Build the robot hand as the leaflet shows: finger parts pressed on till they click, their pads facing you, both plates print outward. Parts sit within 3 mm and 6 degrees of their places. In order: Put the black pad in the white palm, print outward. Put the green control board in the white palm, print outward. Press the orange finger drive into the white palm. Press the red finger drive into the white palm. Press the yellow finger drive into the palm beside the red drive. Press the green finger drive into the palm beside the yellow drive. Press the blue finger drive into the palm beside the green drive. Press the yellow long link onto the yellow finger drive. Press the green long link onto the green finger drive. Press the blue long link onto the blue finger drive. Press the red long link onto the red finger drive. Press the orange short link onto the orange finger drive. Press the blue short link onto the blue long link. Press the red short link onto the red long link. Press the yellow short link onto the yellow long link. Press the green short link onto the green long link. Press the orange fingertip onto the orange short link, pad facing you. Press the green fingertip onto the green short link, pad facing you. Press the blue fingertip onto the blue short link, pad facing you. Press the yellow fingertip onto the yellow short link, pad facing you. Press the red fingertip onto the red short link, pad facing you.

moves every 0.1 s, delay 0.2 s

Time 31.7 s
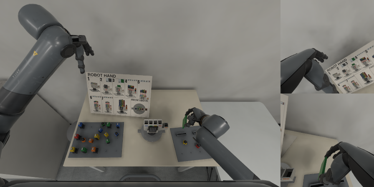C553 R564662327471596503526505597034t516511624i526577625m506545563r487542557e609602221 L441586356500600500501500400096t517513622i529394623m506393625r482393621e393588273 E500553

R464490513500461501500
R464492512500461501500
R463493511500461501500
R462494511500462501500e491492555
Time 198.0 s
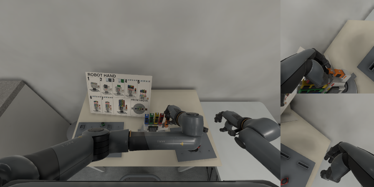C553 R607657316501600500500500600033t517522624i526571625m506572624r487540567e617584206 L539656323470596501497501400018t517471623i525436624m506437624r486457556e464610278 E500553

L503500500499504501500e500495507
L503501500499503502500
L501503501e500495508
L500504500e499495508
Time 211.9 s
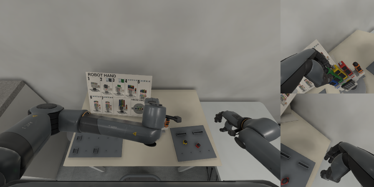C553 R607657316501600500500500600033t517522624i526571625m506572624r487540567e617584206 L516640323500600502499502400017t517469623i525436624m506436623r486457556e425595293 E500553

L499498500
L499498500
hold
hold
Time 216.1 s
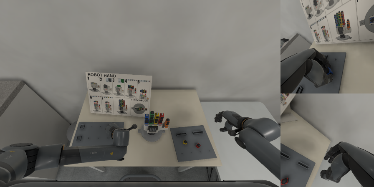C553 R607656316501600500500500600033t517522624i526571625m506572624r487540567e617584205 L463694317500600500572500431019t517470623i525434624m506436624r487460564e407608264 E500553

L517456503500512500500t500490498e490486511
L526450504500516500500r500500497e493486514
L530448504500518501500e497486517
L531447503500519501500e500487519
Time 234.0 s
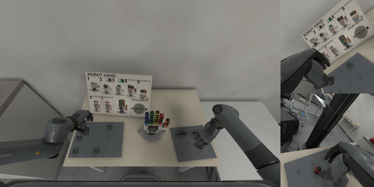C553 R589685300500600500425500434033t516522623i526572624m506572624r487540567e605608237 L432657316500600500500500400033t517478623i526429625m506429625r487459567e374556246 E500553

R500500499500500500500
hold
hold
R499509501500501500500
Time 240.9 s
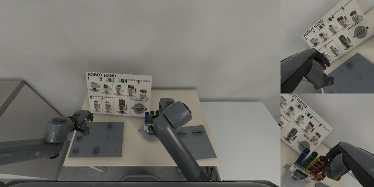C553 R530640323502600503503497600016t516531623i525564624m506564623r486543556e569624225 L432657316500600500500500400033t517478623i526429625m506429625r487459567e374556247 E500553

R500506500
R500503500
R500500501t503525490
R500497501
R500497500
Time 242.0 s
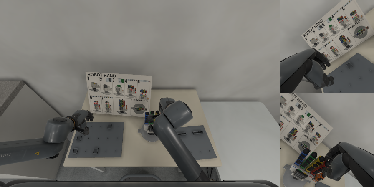C553 R529639323502600502503498600017t516531623i525564624m506564624r486543556e568624224 L431657316500600500500500400033t517478623i526429625m506429625r487459567e374556247 E500553

Rt502516495i499492498m500492497
Rt500503500i500499500m500499500
Rt500499500i500501500m500501500
Rt500499500i500501500m500501500
Rt500499500i500502500m500502500
Rt500498500i500503500m500502500
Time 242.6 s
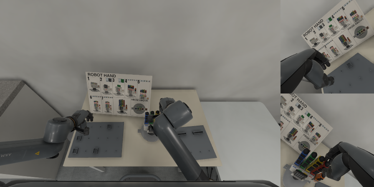C553 R530639323502600502503498600021t515529623i525566625m506566624r486543556e568624225 L432657316500600500500500400033t517478623i526429625m506429625r487459567e374556247 E500553

hold
Ri500501500
R500500500499498500500t501498500r500499503
R499500501498494502500r500499505
R498500502498492502500m500501500r500499505
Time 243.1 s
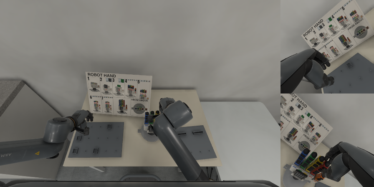C553 R529639323502600502503498600025t515527623i525568625m506568624r486543556e568624225 L432657316500600500500500400033t517478623i526429625m506429625r487459567e374556247 E500553

R499500501499494501500r500499505
Ri500501500r500499505
Rr500499504
R500500500t501504500i500496500m500496500r500499503
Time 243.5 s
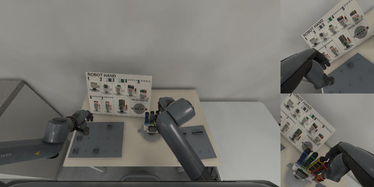C553 R529639323500600500494500600026t516525623i525568625m506568624r487541563e570624226 L431657316500600500500500400033t517478623i526429625m506429625r487459567e374556247 E500553

Rm500495500
Ri500495500
Rt500498500i500495500m500495500
Rt500502500i500498500m500499500
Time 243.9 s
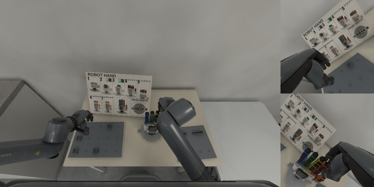C553 R529639323500600500494500600021t517527623i525565625m506565625r487540566e570624226 L432657316500600500500500400033t517478623i526429625m506429625r487459567e374556247 E500553

Rt501514496i500494498m500495497r500500498
Rt503526492i499490496m500491495r500500497
Rt503528489i499488495m500488494
R500500500500502500500t503527490i499487495m500488495r500500497
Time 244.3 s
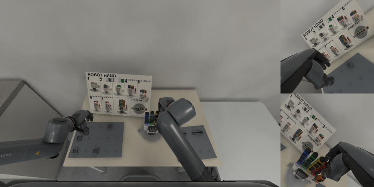C553 R529639323500600499494501600018t517529623i525563624m506563624r487540565e570624226 L432657316500600500500500400033t517478623i526429625m506429625r487459567e374556247 E500553

R500500500500507500500r500500497
R500500500500509500500m500487495
Ri499487496r500500497
R500500500500502500500
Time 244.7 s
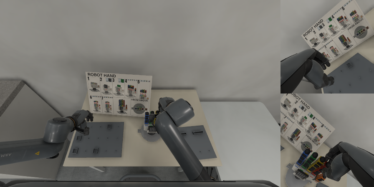C553 R529639323500600500502500600017t516530623i525563624m506564624r487540561e568625226 L432657316500600500500500400033t517478623i526429625m506429625r487459567e374556247 E500553

hold
Rt505526490r500501498
Rt503516495i499492498m500492497r500501499
Rt500503500i500499500m500498500r500500501
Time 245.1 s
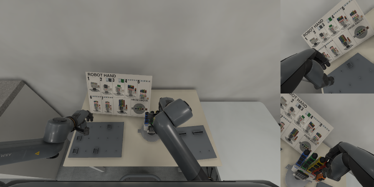C553 R529639323500600500503500600018t516529623i525563625m506564624r487541558e567625226 L432657316500600500500500400033t517478623i526429625m506429625r487459567e374556247 E500553

R501501500t500499500i500501500m500501500
R501502500t500499500i500501500m500502500
Rt500499500i500502500m500502500
R500500500t500498500i500503500m500503500
R502494500t500494500i501506500m500505500r500500502
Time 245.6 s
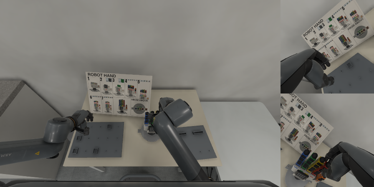C553 R529640323500600500503500600023t516527623i525566625m506566625r487540560e567625225 L432657316500600500500500400033t517478623i526429625m506429625r487459567e374556247 E500553

R508482500t501495500m500505500r500500504
R522479498r500500505
R542492496500499500500r500500504
R559504494r500500503
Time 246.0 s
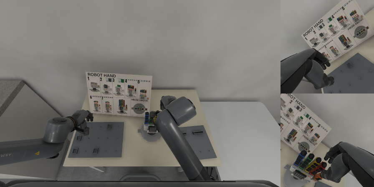C553 R536633323500600500503500600033t516522623i526571625m506571625r487540564e568625226 L432657316500600500500500400033t517478623i526429625m506429625r487459567e374556246 E500553

R565508493500499500500
R565509493
R564509494r500500501
R564508494500499500500
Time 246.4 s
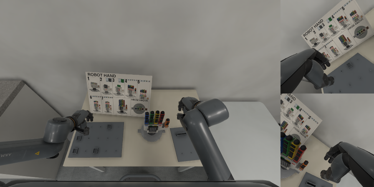C553 R563637320500600500502500600033t517522623i526571625m506571625r487540566e578620215 L431657316500600500500500400033t517478623i526429625m506429625r487459567e373556247 E500553

R564508494
R564509493
R564509493
R557511494500499499500
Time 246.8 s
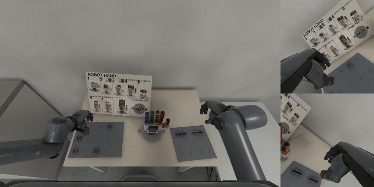C553 R588640318499600500500500600033t517522623i526571625m506571625r487540567e586614207 L432657316500600500500500400033t517478623i526429625m506429625r487459567e374556247 E500553

R540518496
R522520498
R508511499
hold
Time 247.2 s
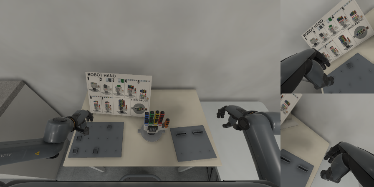C553 R607647316500600500499500600033t517522623i526571625m506571625r487540567e590611206 L431657316500600500500500400033t517478623i526429625m506429625r487459567e373556247 E500553

hold
hold
hold
hold
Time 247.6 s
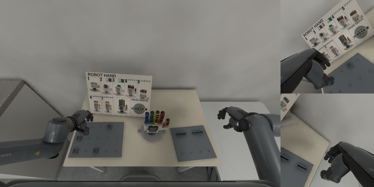C553 R607647316500600500499500600033t517522623i526571625m506571625r487540567e591611205 L432657316500600500500500400033t517478623i526429625m506429625r487459567e374556247 E500553

R500500500
hold
hold
hold
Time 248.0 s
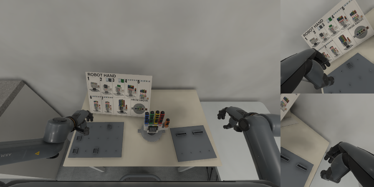C553 R607647316500600500499500600033t517522623i526571625m506571625r487540567e590611205 L432657316500600500500500400033t517478623i526429625m506429625r487459567e374556247 E500553

hold
hold
hold
hold
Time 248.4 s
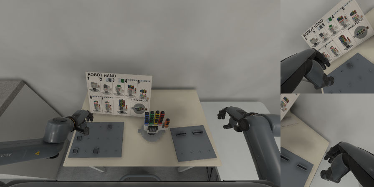C553 R607647316500600500499500600033t517522623i526571625m506571625r487540567e590611205 L431657316500600500500500400033t517478623i526429625m506429625r487459567e374556247 E500553

done
